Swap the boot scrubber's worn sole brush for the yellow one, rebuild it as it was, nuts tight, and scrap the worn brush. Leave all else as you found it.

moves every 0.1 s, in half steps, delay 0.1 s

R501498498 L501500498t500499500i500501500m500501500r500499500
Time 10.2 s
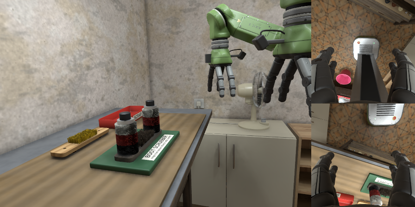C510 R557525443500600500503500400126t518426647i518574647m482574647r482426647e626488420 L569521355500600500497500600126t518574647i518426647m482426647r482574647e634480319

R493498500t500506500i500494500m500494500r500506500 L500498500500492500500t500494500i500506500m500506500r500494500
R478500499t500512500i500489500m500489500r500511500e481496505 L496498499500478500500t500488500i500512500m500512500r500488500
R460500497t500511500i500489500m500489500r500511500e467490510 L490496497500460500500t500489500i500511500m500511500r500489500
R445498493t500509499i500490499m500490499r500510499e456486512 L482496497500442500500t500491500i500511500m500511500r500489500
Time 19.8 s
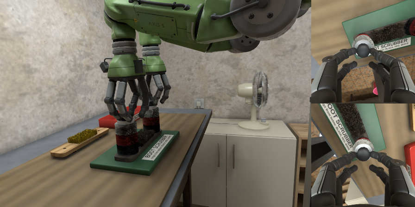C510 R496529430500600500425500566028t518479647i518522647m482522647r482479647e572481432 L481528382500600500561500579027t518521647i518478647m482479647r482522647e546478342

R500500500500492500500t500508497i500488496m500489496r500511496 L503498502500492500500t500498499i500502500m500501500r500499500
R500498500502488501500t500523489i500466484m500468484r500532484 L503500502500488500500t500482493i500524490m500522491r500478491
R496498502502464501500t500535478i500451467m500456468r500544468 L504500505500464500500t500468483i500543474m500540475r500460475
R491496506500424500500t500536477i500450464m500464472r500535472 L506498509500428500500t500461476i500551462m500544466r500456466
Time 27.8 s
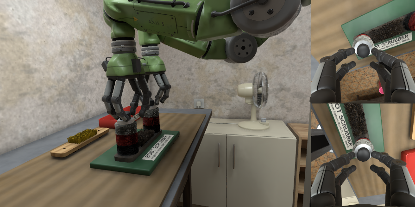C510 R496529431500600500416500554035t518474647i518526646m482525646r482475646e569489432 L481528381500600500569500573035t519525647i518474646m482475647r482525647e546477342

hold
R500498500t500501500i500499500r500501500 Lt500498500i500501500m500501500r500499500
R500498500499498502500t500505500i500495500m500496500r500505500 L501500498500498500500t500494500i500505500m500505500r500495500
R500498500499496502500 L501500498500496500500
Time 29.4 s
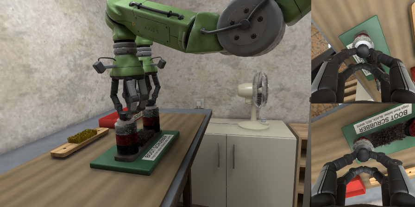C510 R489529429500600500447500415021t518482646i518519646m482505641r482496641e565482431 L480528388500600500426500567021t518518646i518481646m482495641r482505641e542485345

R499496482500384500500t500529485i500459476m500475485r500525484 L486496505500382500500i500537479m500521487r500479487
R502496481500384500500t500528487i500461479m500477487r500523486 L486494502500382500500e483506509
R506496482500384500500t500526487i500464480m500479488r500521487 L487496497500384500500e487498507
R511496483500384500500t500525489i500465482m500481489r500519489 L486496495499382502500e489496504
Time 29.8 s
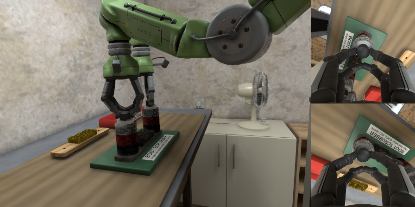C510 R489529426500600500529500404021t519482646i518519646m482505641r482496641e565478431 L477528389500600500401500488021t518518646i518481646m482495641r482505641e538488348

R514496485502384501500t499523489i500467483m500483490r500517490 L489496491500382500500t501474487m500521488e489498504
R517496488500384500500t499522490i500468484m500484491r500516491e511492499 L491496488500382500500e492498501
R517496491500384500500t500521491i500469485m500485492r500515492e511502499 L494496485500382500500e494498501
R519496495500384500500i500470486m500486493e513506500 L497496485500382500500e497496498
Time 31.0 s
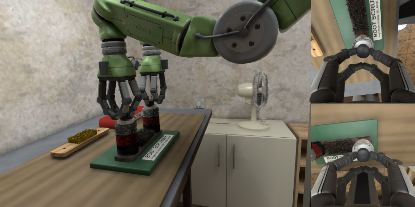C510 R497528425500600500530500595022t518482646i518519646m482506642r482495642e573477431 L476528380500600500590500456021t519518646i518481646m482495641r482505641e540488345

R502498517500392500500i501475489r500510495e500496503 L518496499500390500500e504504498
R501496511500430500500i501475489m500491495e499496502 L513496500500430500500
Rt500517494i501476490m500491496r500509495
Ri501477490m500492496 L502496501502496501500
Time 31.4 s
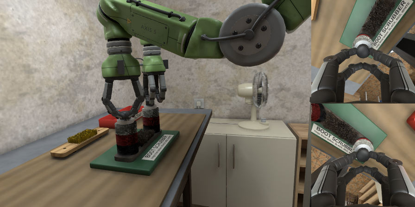C510 R497528428500600500468500595022t518481647i518519646m482506642r482495642e573476432 L478528380500600500598500517021t519518646i518481646m482495641r482505641e542489344

R503498500t500516494i501477491r500508496
Rt500515494i501479491m500494497r500507497
Rt500511496i501484494m500496498r500504498 Lt499480491i500530485m500517491r500484491
Rt500504499i500494498m500498499r500502499 Lt500493497i500511496m500506497r500494497
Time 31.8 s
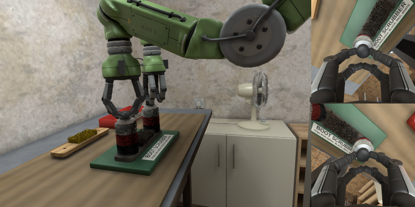C510 R497528428500600500469500595022t519481647i518519647m482506642r482495642e574477432 L478528380500600500598500518021t519518646i518481646m482495641r482505641e542490344

R503498500500502500500t500499500i500501500m500500499r500499500 L500496500500502500500t500501500i500499500m500499500r500501500
R503498500500504500500t500499500i500501500m500501500r500499500 L501496498500506500500
R503498500500514500500t500498500i500501500m500502500r500498500 L500498500500516500500t500501500i500498500m500499500r500501500
R503498492500554500500t500498500i500502500r500498500 L494498501500554500500t500501500i500498500m500498500r500502500
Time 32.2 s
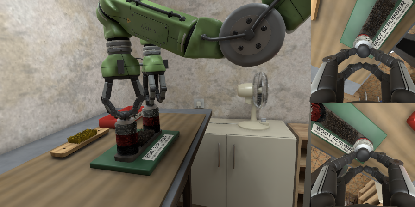C510 R497528428500600500471500596026t519479647i518521647m482508642r482493643e573476431 L478528380500600500599500515026t519521646i518479646m482493641r482507641e542489344

R502500484500594500500t500495499i500505499m500508501r500492501 L489498501500594500500t500504499i500495499m500492501r500508501
R499500482500614500500t500495499i500505500m500513503r500487503 L486498505500614500500t500505500i500495500m500488503r500513503
R496498482500620500500i500503500m500513503r500487503 L487500507500618500500i500497500m500487504r500513504
R492498484500620500500t500499500i500501500m500509503r500490502 L487500510500620500500t500501501i500500501m500490504r500510504
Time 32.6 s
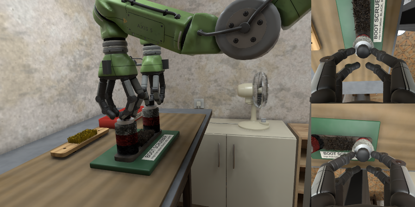C510 R497528425500600500537500593036t519474646i518526647m482517644r482483645e573480431 L475528381500600500587500450035t519525646i518474646m482484643r482516643e541487345

R490500487500618500500t500501500m500506502r500494501 L490498513500620500500m500494502r500506502
R489498489500620500500i500499500r500496501 L495498516500620500500m500496501r500504501
R486498492500620500500 L499498517500618500500
R485498496500620500500 L502498517502618501500
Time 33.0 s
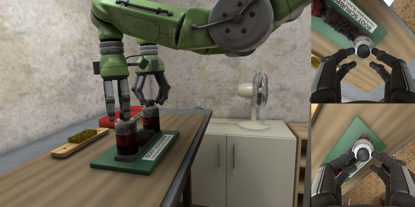C510 R494528423500600500595500531036t519474646i518526647m482525646r482476646e569484430 L473528384500600500517500401035t519526647i518474647m482476646r482524646e538483346

R484500501499618502500 L505498516502620501500
R484498505499620502500 L511498516500620500500
R486498509500620500500 L513498515500618500500
R489498511498618499500e483504502 L516500512500620500500
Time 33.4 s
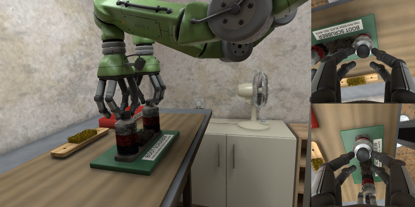C510 R490528423499600500585501447035t519474646i518525647m482525647r482475646e565488430 L474528387500600500436500423035t519526647i518475647m482475646r482525646e538479347

R492500514498618499500e490496503 L517500508500620500500
R495498516500620500500e495494504 L520498503500620500500e512496494
R499500517500620500500e496500505 L522498501502618501500e512508494
R504498518500620500500e499500504 L520498497502618501500e513506493
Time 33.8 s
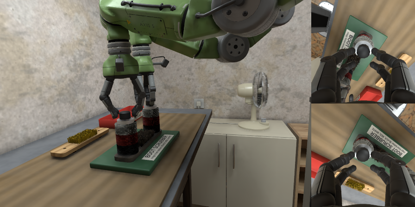C510 R488528426500600500515500401035t519474646i518525647m482525647r482475646e562488431 L478528389500600500400500500035t519526647i518475647m482475646r482525646e540476346

R507498518500620500500e504498505 L518498493500620500500e513502493
R511498516500618500500e508500503 L517500488499620502500e513500490
R513500513500618500500e510502503 L515500487499620502500e513502490
R516500509500620500500e513500503 L512498484500620500500e512504491
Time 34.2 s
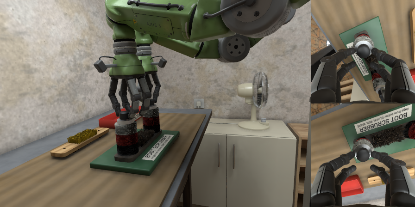C510 R490528430500600500434500425035t519474646i518525647m482525647r482475646e563488431 L481528387499600500436500577035t519526647i518475647m482475646r482525646e544477344

R518500509500620500500e514500501 L509500482500620500500e509504492
R519498505500620500500e516502502 L502500481500620500500e506502495
R520498500500620500500e517500501 L499498482500620500500e502502497
R518500496500620500500e516504499 L496498482500620500500e501498498
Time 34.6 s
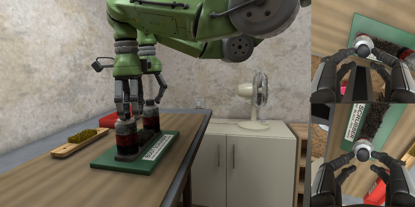C510 R493528431500600500400500503035t519474646i518525647m482525647r482475646e566489432 L482528384500600500517500598035t519526647i518475647m482475646r482525646e546478342

R518500493500612500500 L494500485500612500500e498498499
R512500494500570500500e504510498 L496500492499570502500e497500500
R504498498500526500500 L500498497499526502500
hold
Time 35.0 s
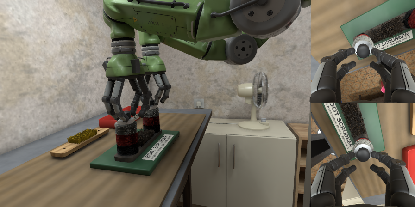C510 R496528430500600500421500562035t519474646i518525647m482525647r482475646e569490432 L481528381500600500573500569035t519526647i518475647m482475646r482525646e546478342

L501500498500500500500
hold
Rt500502500i500497500m500497500r500502500 Lt500496500i500503500m500502500r500498500
Rt500505500i500495500m500495500r500505500 Lt500494500i500506500m500505500r500496500
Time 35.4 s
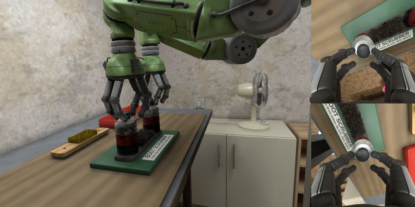C510 R496528430500600500422500562035t519474646i518525647m482525647r482475646e569490432 L481528381500600500573500568035t519525647i518475647m482475646r482525646e546477342

R503498500499498502500i500495500m500495500 L503498500500498500500t500494500r500496500
R503498500499496502500t500505500i500495500m500495500r500505500 L503498500500496500500t500494499i500506499m500505500r500496500
R502500501500494500500t500499500i500499500m500495500r500505500 L502498501500494500500t500499499i500501499m500505500r500496500
R500500500500490500500t500508497i500487495m500489496r500511496 L503498502500490500500r500496500
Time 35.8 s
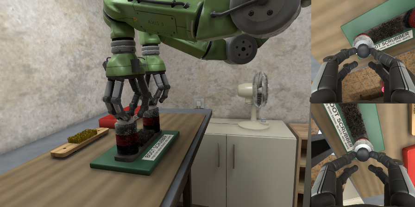C510 R496528430499600500420500560027t519479647i518521647m482519647r482480646e569490432 L481528381500600500572500570025t519520647i518479647m482480646r482520646e546477342

R499500502500480500500t500524489i500466482m500469483r500531483 L503498502500480500500t500483494i500523491m500520492r500480492
R495498504500442500500t500537479i500451466m500456467r500544468 L507498508500442500500t500468484i500543475m500538476r500462477
R489496504500404500500t500539476i500449461m500463469r500537470 L509498512500404500500t500459473i500554459m500545462r500454463
R486496502500386500500t500539475i500448460m500463471r500537471 L508496516500386500500t500463477i500549465m500532475r500468476
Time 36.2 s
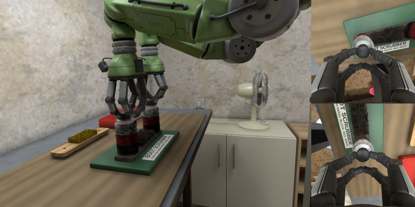C510 R495529431500600500406500534021t519482645i518518645m482504640r482495640e568489432 L481528383500600500548500588021t519518646i518481646m482496640r482505640e546479342

R484496498500384503500t499538476i500448461m500464472r500536472 L505496516502382501500t500467481i500545471m500527482r500473482
R485496493500382503500r500535473 L501496516502380501500t500470483i500543473m500525484r500475484
R486494492502382501500t499537477i500449462m500465472 L496496515500380500500t500471484i500542475m500524485r500476485
R489496489500382500500t500537478i500450463m500465473r500534474 L493496515500380500500t500471485i500540476m500523485r500477486
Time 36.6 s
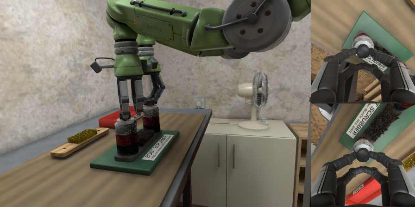C510 R491529431500600500413500452021t518482645i518518645m482504640r482495640e566486432 L482528386500600500465500594021t519518646i518481646m482496640r482505640e544484344

R491496486500382500500t501536478i500450464m500466474 L490496513500382500500t500472486i500540477m500522486r500478487
R493496482500382500500e495472496 L488496509500382500500i500539478m500522487
R497496480499382502500t500535479i500451466m500467475r500533476 L486496505499382502500e483506512
R502496481499382502500 L486496502499380502500t500473487i500538479m500521488r500479488e486498509
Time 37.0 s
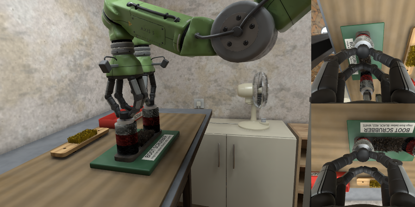C510 R488529428500600500480500402021t519482645i518518645m482504640r482495640e564481431 L479528389501600500406500534021t519518646i518481646m482495641r482505641e540487347

R506496482500382500500 L486496499500380500500t500474487m500520488r500480488e486500509
R511496483502382501500t499535480 L486496495500380500500i500537480r500481489e485502506
R512496484502384501500m500468476 L486496492500382500500t500475488i500536481m500519489r500482490e489500504
R515496487500384500500i500452467r500532476e510492497 L490496487499382502500e494496501
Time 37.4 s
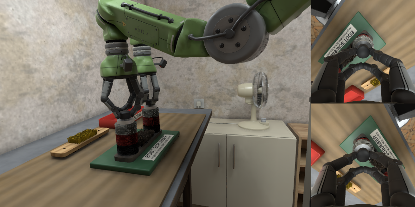C510 R489528424499600500561500421021t518482645i518518646m482504641r482495641e566476431 L475528388500600500414500450021t519518646i518481646m482495641r482505641e537488348

R519496489500382500500e510500500 L493496487499380502500i500535481m500518489e496498499
R520496493500382500500e513504500 L495496484500380500500i500535482m500518490e497498498
R520496497500382500500t500534480m500468477r500532477e514504501 L499496482500382500500m500517490r500483490e500498497
R520496500502382501500e514504501 L503496482500382500500e504498495
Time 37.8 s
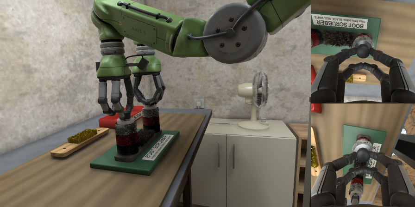C510 R493528422500600500600500494021t518482645i518518646m482504641r482495641e569476430 L473528385500600500482500402021t519518646i518481646m482495641r482506641e537488348

R519496505502382501500e516502502 L506496482500382500500t500476489i500534482r500483491e506498495
R518496509500382500500e513504503 L509496484500380500500e508498493
R516496512500382500500e510504503 L514496485500380500500e510498493
R512496514502382501500t500534481i500453468m500469477r500531478e510502503 L516496489500380500500e510500493
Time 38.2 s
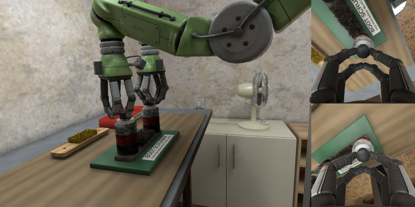C510 R496528424500600499570500572021t518482645i518518646m482504641r482495641e572477431 L474528382500600500563500423021t519518646i518481646m482495641r482506641e539488346

R511496516500380503500e508500503 L517496491500380500500e513498493
R507496518499382502500e503496502 L519496495500382500500t500476489i500533483m500516491r500484491e512502494
R502496517500390500500e499498502 L518496499501390498500e504500498
R501496511502430501500 L513496500501428498500
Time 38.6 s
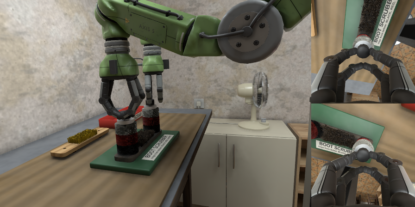C510 R497528427500600499492501600021t518482645i518518645m482504641r482495641e574477431 L477528380500600500600500497021t519518646i518481646m482495641r482506641e542488344

R502496504502472501500 Le500512500
hold
Lt500477490i500532484m500515492r500485492
hold
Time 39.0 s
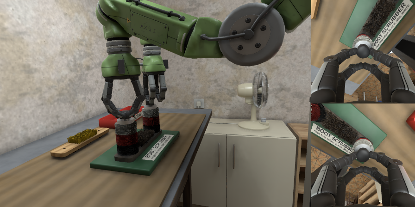C510 R497528428500600500470500595021t518482645i518518646m482504641r482495641e574477431 L478528380500600500598500519021t519518646i518481646m482495641r482506641e542489344

hold
R503496500499502502500t500518493i500473489m500483491r500517491 Lt500488495i500517493m500508496r500492496
Rt501500500i500499500m500499500r500501500 L503496500502502501500t500499500i500501500m500501500r500499500
R503496500500506500500t500499500i500501500m500501500r500499500 L503496500502504501500t500501500i500499500m500499500r500501500
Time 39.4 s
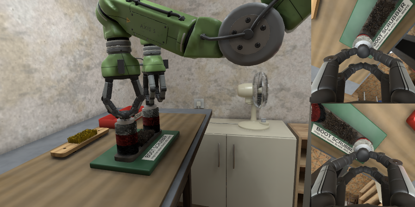C510 R497528428500600500471500596022t518481646i518519646m482505641r482495641e574477431 L478528380500600500598500518022t519519646i518481646m482495641r482506641e542489344

R502498497500516500500t500499499 L500498500500514500500t500501500i500499500m500499500r500501500
R502498491500552500500t499499499i500501499m500501499r500499499 L493498500500554500500t500502499i500499499m500498499r500502499
R502498484500592500500t500499500i500501500m500502500r500498500 L487498500500594500500i500498500m500498500r500502500
R501500483500614500500t500495501i500504500m500512503r500489503 L486500505500614500500t500505500i500495500m500488503r500511503
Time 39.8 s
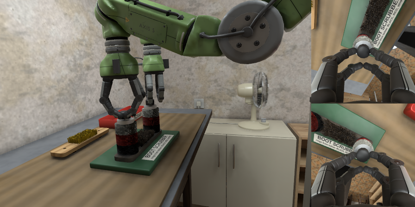C510 R497528427500600500497500600028t518478646i518522646m482507641r482492641e573478431 L477527380500600500600500492028t519522647i518478646m482493641r482508641e542488344

R498500483500620500500i500505500m500514504r500486504 L487500507500618500500t500506500i500495500m500486504r500513504
R492498484497620500500t500497500i500503500m500513503r500487503 L487498510502620501500t500503500i500498500m500487504r500512504
R488498486497620500500t500501500m500508502r500492502 L490498513502620501500t499500500m500492502r500508502
R487500490500618500500t500501500m500505501r500495501 L495498516500620500500t500498500m500495501r500505501
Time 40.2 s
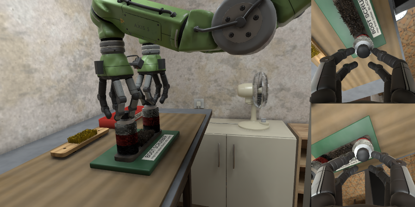C510 R496528424499600499574501567036t518474646i518526646m482521645r482479645e571482431 L474528382500600500558500419037t519527646i518474647m482479646r482521646e539484345

R486500492501618498500m500503501r500497501 L499498517499620502500t500499500
R485498496500620500500 L502498517502618501500e499476504
R484498501500620500500 L505500516502618501500e500474503
R485498506498620499500 L508498516500620500500
